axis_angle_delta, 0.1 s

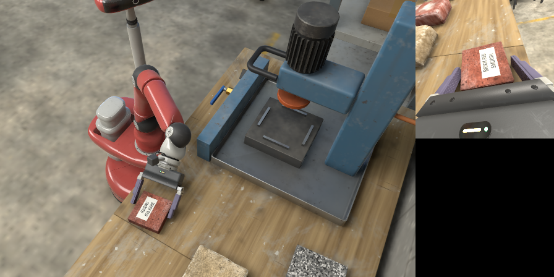R 456 -449 881, 11 -86 -50, -99 -13 0, 110. Camera 821 -764 1849, -29 51 -81, 87 50 1

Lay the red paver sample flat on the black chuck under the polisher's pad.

position: 0.0 0.0 0.0; gripper: 7.0
